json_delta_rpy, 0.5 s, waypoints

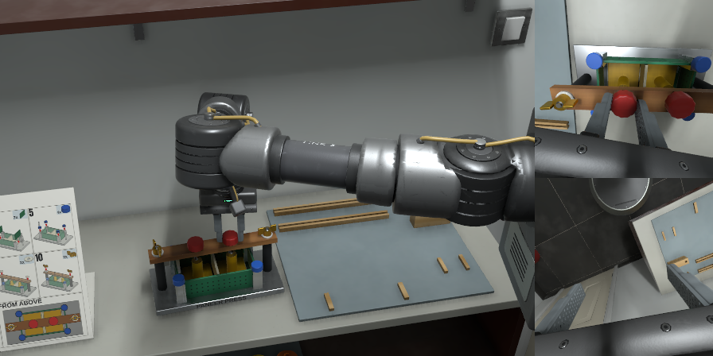R 381 -62 451, 0 0 -100, 0 100 0, 110. L 376 626 130, 0 0 -100, -6 100 0, 32. Base. Camera -712 527 1066, 81 2 -59, 1 -100 -1

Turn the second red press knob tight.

{"right": {"position": {"x": 0.2, "y": 0.0, "z": -0.1}}, "left": {"position": {"x": 0.1, "y": 0.3, "z": 0.7}, "rotation": {"roll": -0.1, "pitch": 0.0, "yaw": -17.7}, "grip": 0.01}, "base": {"forward": -0.1, "left": 0.0, "turn_left": 0.0}}
